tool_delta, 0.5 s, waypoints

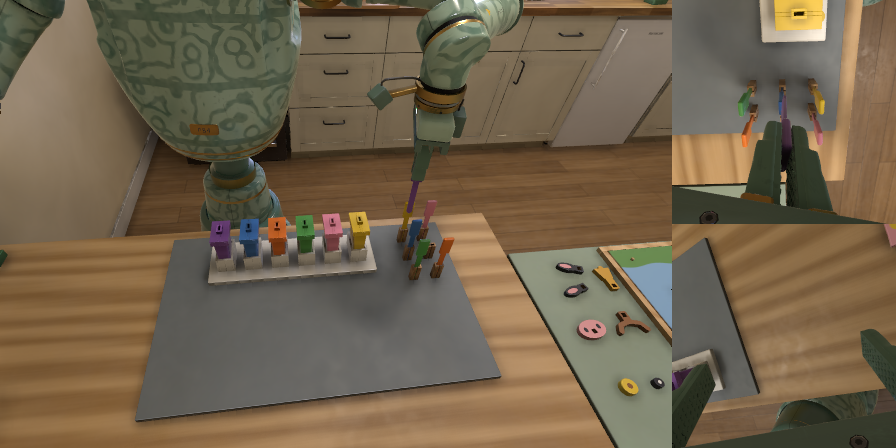R -535 381 416, 38 88 -29, -92 39 -1, 110. L 151 383 499, -1 100 1, 12 -1 99, 6. Base. Camera 626, 3 72 70, 100 -4 0

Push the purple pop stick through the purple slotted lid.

R500500500 L640471501500500563494 B500500500
